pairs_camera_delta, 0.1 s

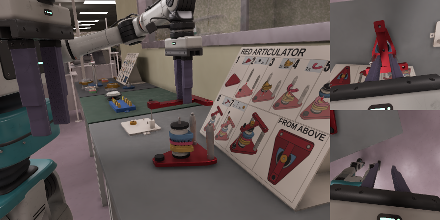R -170 17 372, 6 97 25, -13 26 -96, 43. L 54 -34 705, 5 97 25, -41 -21 89, 26. Base. Camera 1238, -7 -97 -25

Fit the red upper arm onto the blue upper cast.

R: position x=+0 y=+0 z=+0 rotation rx=+0.0 ry=+0.0 rz=-0.1 | L: position x=+10 y=+17 z=+1 rotation rx=+0.6 ry=+5.1 rz=+0.6 grip=-6 | base forward=+0 left=+0 turn_left=+0.0
